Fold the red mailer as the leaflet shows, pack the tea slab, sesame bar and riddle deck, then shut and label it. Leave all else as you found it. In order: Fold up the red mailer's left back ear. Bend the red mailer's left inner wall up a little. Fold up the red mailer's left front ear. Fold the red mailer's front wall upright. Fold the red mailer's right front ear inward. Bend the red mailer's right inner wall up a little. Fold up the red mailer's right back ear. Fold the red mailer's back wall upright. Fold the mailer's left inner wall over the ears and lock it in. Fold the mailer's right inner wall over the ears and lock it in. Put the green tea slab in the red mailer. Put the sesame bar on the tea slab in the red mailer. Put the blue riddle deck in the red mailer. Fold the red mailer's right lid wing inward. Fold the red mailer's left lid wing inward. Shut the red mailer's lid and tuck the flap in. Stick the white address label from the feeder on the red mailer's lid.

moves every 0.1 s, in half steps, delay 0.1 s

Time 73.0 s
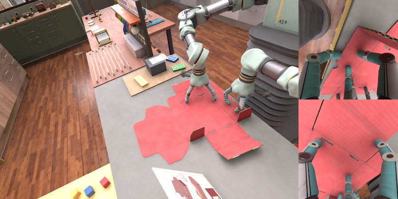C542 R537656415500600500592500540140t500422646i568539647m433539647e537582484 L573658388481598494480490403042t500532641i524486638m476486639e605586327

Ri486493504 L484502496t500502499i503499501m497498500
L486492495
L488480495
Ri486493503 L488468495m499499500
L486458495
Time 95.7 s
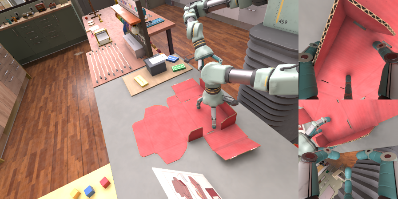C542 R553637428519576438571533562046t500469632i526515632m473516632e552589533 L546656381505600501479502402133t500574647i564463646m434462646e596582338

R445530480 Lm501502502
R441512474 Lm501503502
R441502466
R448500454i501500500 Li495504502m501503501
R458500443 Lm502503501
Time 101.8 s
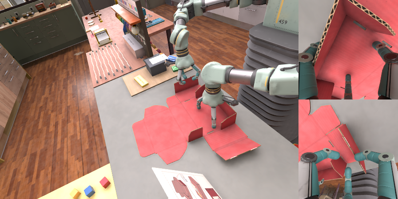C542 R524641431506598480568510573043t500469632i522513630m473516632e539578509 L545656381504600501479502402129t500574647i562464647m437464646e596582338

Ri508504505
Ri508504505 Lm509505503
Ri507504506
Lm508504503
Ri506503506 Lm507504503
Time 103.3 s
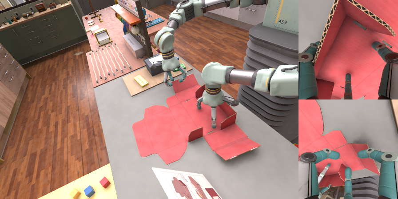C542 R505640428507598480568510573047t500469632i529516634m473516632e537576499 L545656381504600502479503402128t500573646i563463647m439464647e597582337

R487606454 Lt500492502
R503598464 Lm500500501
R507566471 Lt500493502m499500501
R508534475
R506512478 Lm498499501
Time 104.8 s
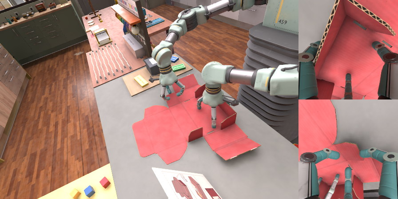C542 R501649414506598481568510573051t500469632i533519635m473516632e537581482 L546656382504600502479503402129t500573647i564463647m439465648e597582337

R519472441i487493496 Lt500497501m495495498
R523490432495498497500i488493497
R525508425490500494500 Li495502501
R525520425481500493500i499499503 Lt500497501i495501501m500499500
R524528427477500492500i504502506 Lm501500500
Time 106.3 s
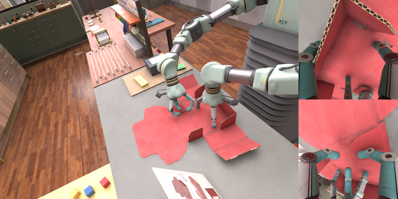C542 R510653386515588455569523569047t500469632i529516634m473516632e540592470 L546656382505600501479502402136t500574646i565463647m432460645e596582338

R492484510507500502500i499500499 Li491505502m511507504
R483462528518500505500t500499500i500501499
R474448549529500509500t500501500i497498499m503498499
R472454564538500510500t500508497i488493495m512493494 Lt500495502i495502502m509506503
R476476563545500513500t500514494i481489490m519489489 Lt500496502i497501502m508505503
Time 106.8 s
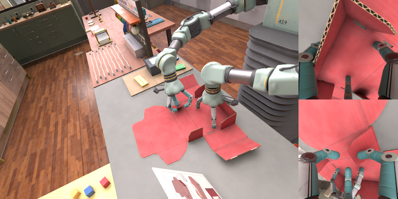C542 R507648391512593464568519571045t500469632i527516633m474515632e539587471 L546656382504600501479502402133t500575646i561465647m432461646e596582338

R483498550550498516500t500522488i474485480m526485481 Lt500497501i499500501m506504502
R489510534547498514500t500515493i483490489m517490490 Lt500498501
R490512523537500513500t500508499i492495498m508496499 Li498500501m505503502
R489512520525500508500t500501504i497498504m504502503 Li498500501
R489516520516500504500t500500504i498498504m502503503 Lt500499501m504503502
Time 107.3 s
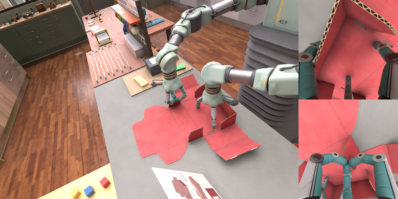C542 R504646400502600492567504574005t500488625i509506623m492501623e539577465 L546656382504600501479502402135t500575646i564464647m432461645e596582338

R489520520511500501500i498498502m502502501 Lt500498501i496502501m506504502
R488522518t500504501i493495500m506500500 Lt500495502i493504502m510505503
R491512511504500501500t500506498i491495496m508499497 Lt500493502i492505502m511506503
R492508510504500501500t500508497i490494495m510497496 Lt500494502
R494508510t500508496i488492493m511496493 Li495502502m509506504
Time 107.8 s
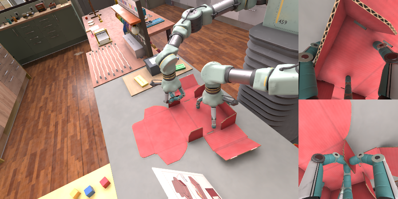C542 R502647404500600498567501574003t500489628i509506627m493501627e539576463 L546656382504600501479502402133t500575646i562465647m432461645e596582338

Rt500508496i487491492m512496493 Lt500496501i497501501m508505503
R502506506501500502500t500509496i486490491m512495492 Lt500497501i498500501m506504502
R512502507500500506500t500509495i486490490m513495491 Lt500498501i499500501
R523498508497500511500t500510493i485489488m513495489 Li499500501m505503502
R536494509494500516500t500512492i483489486m515494487 Li499500501
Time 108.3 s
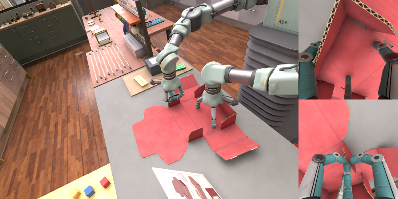C542 R502647406498600500567502575002t500490630i509506629m494501629e539576464 L546656382504600501479502402134t500575646i563464647m433461645e596582338

R542494511492500523500t500513492m516494487 Lt500499501m504503502
R545496513489502530500i481490485m516494486
R547500512487500535500i480490483m516494485 Lt500496501i494502501m507504502
R549506512487500537500t500513491i479490482m517493484 Lt500494501i491504502m510506503
R549510512487500537500t500514491i478490480m517493483
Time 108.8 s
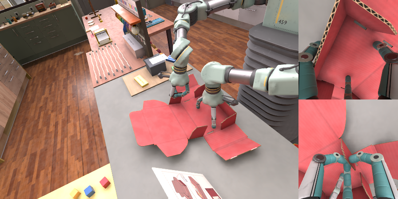C542 R508644408478597493565520574002t500490630i510504630m494500630e536573477 L546656382504600501479502402134t500575646i564464646m433460645e596582338

R549514512487500537500 Lt500494502
R547518512488500532500t500515489i477490478m518493481 Lt500496502i496502502m508505503
R545522513489500528500 Lt500497502i498501502m506505503
R542526511493500521500t500516488i476490477m519492480 Li498500501m505504502
R540530510495500512500i475489476m520492479 Lt500498501i498500501
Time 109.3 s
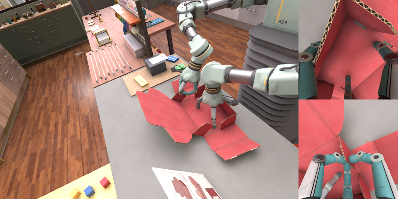C542 R515645410455588485557541571001t500491630i510504630m494500630e536574485 L546656382504600501479502402134t500575646i564465647m433461646e596582338

R536532509i475489475 Lt500497501i497501501
R531532508500500500500t500516487i474488474m520491478 Li496501501m506504502
R525532508t500517487i474487473m521491477
R522532506
R518528505 Li497501501
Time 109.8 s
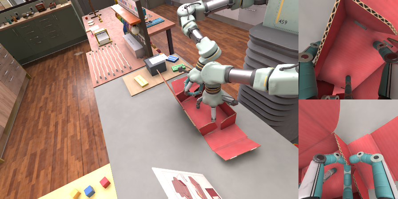C542 R521649412451585484555545571001t500491630i510505630m494501630e536577486 L545656382504600501479502402134t500575646i563465647m433461645e596582338

Rt500516487i474487472 Lt500498501i498500501m505503502
Li499500501
Ri476486476 Lm504502502
hold
Lt500497501i496502501m507504502
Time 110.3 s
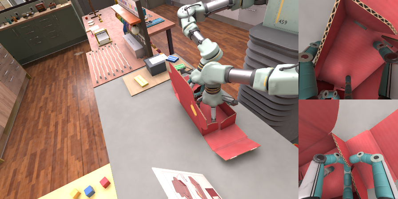C542 R523651412451585484555545571001t500491630i510505630m494501630e536579486 L545656382504600501479502402135t500575646i564464647m432461645e596582338

R499504498 Lt500495502i493503502m509505503
R486492495 Lt500494502i492504502m510506503
R473480491501502496500
R457470487502502491500 Lt500495501i495502501m509505503
R448470483504502484500t500515489i478487479m519491480 Lt500496501i497501501m508504503
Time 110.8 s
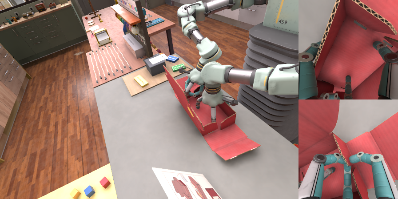C542 R521649412451586484555544571001t500492630i510506630m495501630e536578486 L545656382504600501479501402132t500575646i561465647m432462645e596582338

R443476482509500473500t500511491i481489484m515493485 Lt500497501i499500501m507503503
R446482484511500464500t500510493i483491487m513494488 Li501500501m506502502
R459490486508500467500t500506496i487494491m509497492 Lt500498501i501500500m505502502
R477496490504500478500t500498500i496499498m499503499 Lm505501502
R490500492501500487500t500494503i502503502m493506503
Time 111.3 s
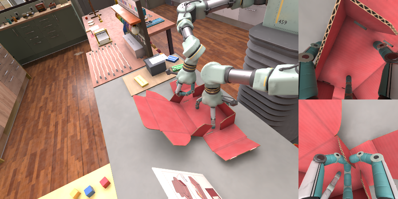C542 R512645409468594490562529573001t500491630i510504631m494501630e536573483 L545656382503600501479502402134t500575646i563464647m432463646e596582338

R495502495502500493500t500492503i504504502m492507503 Lm506501502
R497502497500500494500t500490503i506506502m491507503
R498492501498498494500t500494501i505503501m494504501
R511460516489492491500t500498500i502501500m497502500 Lt500497501i498501501
R519432532477482483500 Li497501501m507502502
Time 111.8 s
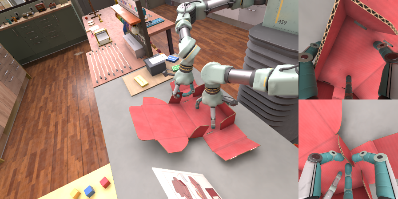C542 R511645408473596490563525573020t500481633i515509633m485509632e536573481 L545656382503600501479501402135t500576646i563464646m432463646e596582338

R515426541458468476500 Lt500496501
R505440540442458470500t500501500 Li497502501
R491458536430452471500
R484468531422452473500 Li498502501
R481472528418454479500 Lt500497501i499501501m506501502
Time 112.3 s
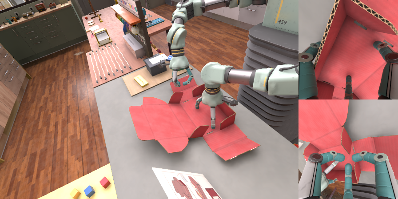C542 R513633415496590456550540577020t500482633i516509632m484509632e538576504 L545656382503600501479502402134t500576646i562464647m432463645e596582338

R481474528416456481500 Lm505501502
R482476526413460486500 Li500500501
R483480521410464489500 Lt500498502
R486486516407468494500 Lt500497502i498501501
R489498505410474495500 Lt500495502i494503502m509503503
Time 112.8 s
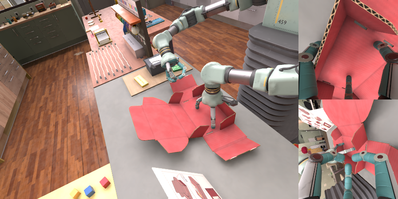C542 R510627420524550417537574556020t500482633i516509632m484509632e545593518 L545656382503600501479502402136t500576646i565463647m432463646e596582338

R501528479423482498500 Lt500492502i491505502m512504503
R511552456441488497500
R513550457
hold
R503508489
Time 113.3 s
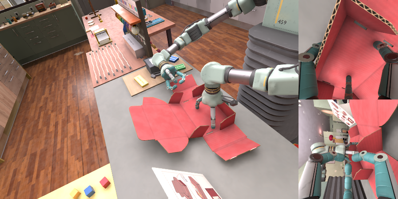C542 R510632415534510407535591523020t500482633i516509632m484509632e549611507 L545656382503600501479501402132t500576646i559466648m432463645e596582338

Lt500494502i497502501m511504503
R503498497500500500500 Lt500495502i499500501m509503503
Lt500496501i500500501m507502502
Li501499500
Lt500497501i501499500m506501502
Rt500495503i504502504m496502504
Rt500472511i524514513m476514513
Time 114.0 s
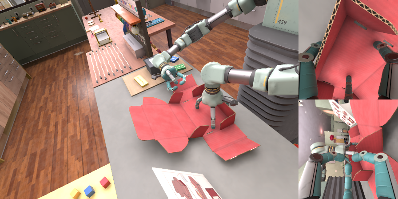C542 R511633415534509407535591522020t500482633i516509632m484509632e549612506 L545656382503600501479501402134t500576646i562464647m432463645e596582338

Rt500438509i554531511m446531511
Rt500424495i568539496m432539496
Rt500437483i557533483m443533483
Ri533519482m467519482
hold
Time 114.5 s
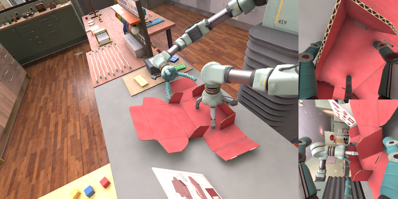C542 R511633415534509407535591522142t500398632i587550636m412551635e549612506 L545656382503600501479501402135t500576646i563464647m432463645e596582338

Rt500497497
hold
R503500481
R504502453501498498500
R507504428503498495500
R510506414502498493500
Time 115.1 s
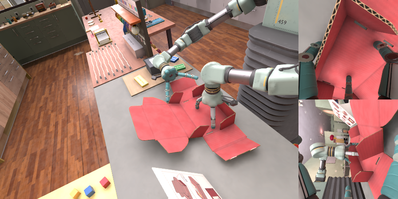C542 R511633413535509407535591522142t500391627i595555629m404555629e549613504 L545656382503600501479501402135t500576646i563464647m432463645e596582338

R516500427501498498500 Li498501500
R525492456498498507500
R531482483496500516500
R539476500493500521500
R543476505491500521500 Li499500501
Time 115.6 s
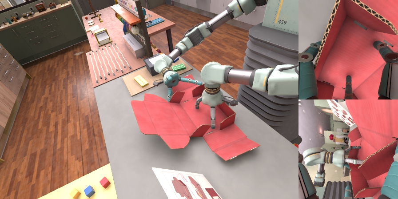C542 R513633401536510407535591523142t500391627i597556627m404555629e548614498 L545656382503600501479501402134t500576646i562464647m432463645e596582338

R543476507491498519500 Lt500497501i500500501m505501502
R544478509492498517500i498498502
R544480509492498515500 Li498501501m506501502
R544482509493498512500i498497503 Lt500494502i494503502m509503503
R543484507495498512500 Lt500493502i492504502m510504503
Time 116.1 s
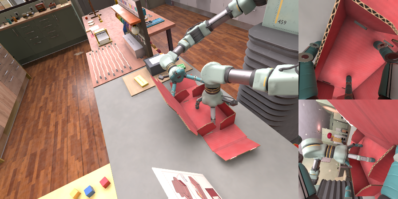C542 R521630403533511406522596519142t500391627i596556628m404555629e551616508 L545656382503600501479501402136t500576646i564463647m432463645e596582338

R536486505 Lm511504503
Li494503501
Ri496497504 Li496502501m510504503
R508496498 Lt500495502i499501501m508503503
Ri495497504 Lt500496502i500500501m507502503
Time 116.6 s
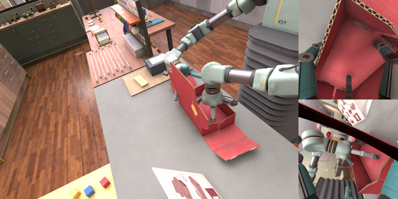C542 R527628405533511406516597517142t500391627i598556627m404555629e553616513 L545656382503600501479501402132t500576646i559466647m432463645e596582338

Li501499500m506501502
Lt500497501i501499500
Lt500496501i499500500
Ri499500501 Lm507502502
R507498496497498503500
R512506497495498512500i500501500 Lm506501502
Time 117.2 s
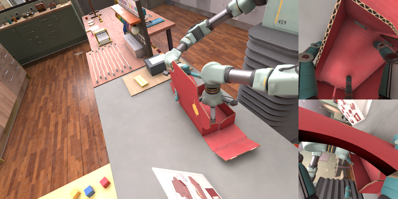C542 R527628405533511406516597517142t500391627i594554630m404555629e553616513 L545656382503600501479501402134t500576646i562464647m432463645e596582338

R518514499491498521500 Lt500497501i499500500
R523522502489498530500 Lm505501502
R523524502489498530500t500501500i499499501m501499500 Lt500498501i500500501
R519524503492498523500t500505504i493496506m506497505
R514520505i493497506m506497505
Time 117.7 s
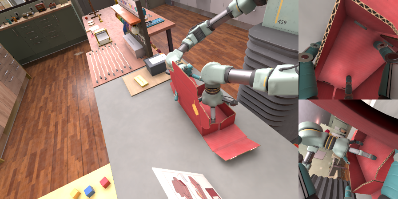C542 R529631406531511406502599512142t500392627i596555628m405555629e556619514 L545656382503600501479501402135t500576646i563464647m432463645e596582338

R510520506i494498505 Lt500497501i498502500m506501502
R508518506 Lt500493502i493504501m510503503
Li492504502m512504504
hold
Lt500494502i498501501m509503503
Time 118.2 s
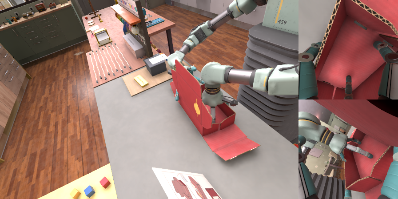C542 R530634407531511406496599510142t500396631i594552631m410552633e557621516 L545656382503600501479501402133t500576646i560465647m432463645e596582338

Lt500495502i500500501m508502503
Lt500496501i501500500m507502502
Lt500497501i501500500m506501502
Li499501500
hold
Li499500500
Lm505501501
Lt500498501i501500500
hold
Lm504500502
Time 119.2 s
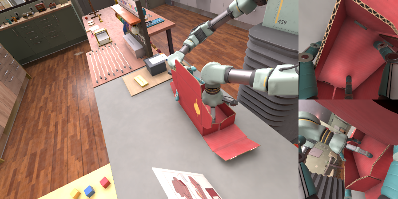C542 R530634408531511406496599510142t500396631i594552631m410552634e558621516 L545656382503600501479501402135t500576646i563464647m432463645e596582338

hold
hold
Li499500500
Lt500497501i498500501m505501502
Li497501501m506501502
Lt500496501m507502502
Lt500495502i496503502m508502503
hold
Li497502501
Li496502501m509503503
Lt500492502i493504501m511504503
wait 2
Lt500494502i498501501m510503503
Lt500495502i500500501m508503503
Lt500496501i502499500m507502502
Lt500497501m506501502
Li501499500
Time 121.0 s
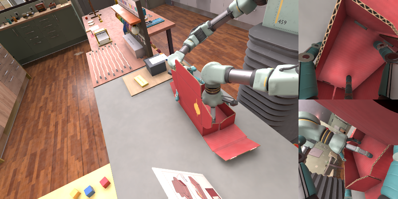C542 R530634408531511406496599510142t500396631i594552631m410552634e558621516 L545656382503600501479502402133t500576646i561465647m432463646e596582338

Lm505501502
Lt500498501i501500500
hold
hold
Li499500501
Lt500497502i498501501m506501502
Lt500496502
Lt500494502i494503502m510503503
Lt500492502i492504502m511504503
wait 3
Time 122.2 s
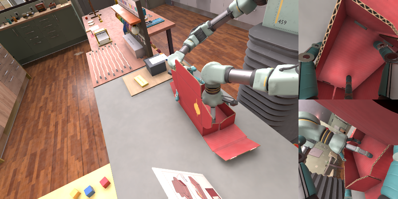C542 R530634407531511406496599510142t500396631i594552631m410552634e558621516 L545656382503600501479501402133t500576646i560465647m432463645e596582338

hold
Lt500494502i498501501m510503503
Lt500495501i499500500m508502502
Lt500496501i501500500m507502502
Lt500497501i501500500m506501502
Li501500500
Li501500500m505501502
Lt500498501
hold
Li500499500m504500502
hold
hold
Lt500496501i497502501m506501502
Lt500494502i495503502m509503503
Li494504502
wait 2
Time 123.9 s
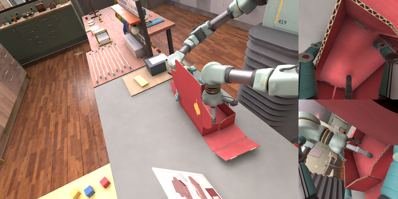C542 R530634408531511406496599510142t500396631i594552631m410552634e558621516 L545656382503600501479502402133t500576646i561465647m432463646e597582338

hold
L514530496
L514514496t500495502i498501501
L515496496i499501501m508502503
L516476498m508502502
L516454498
Rt500503502i493498505m504498503 L513426501501498498500t500495501i496502501m508503502
L515404500499498504500t500502499i504497498m498498499
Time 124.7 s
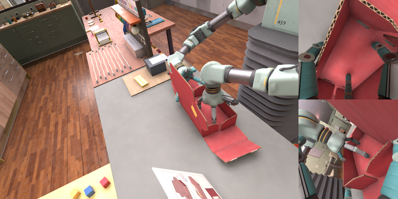C542 R530635407532510406497599510142t500396631i593552631m409552633e558621516 L546654381507600502479503402125t500572648i560466648m438465648e597580337

L527388493496498509500i505497498
L539382475497498511500
L548398441496498509500
L553422411498498507500
L541454421
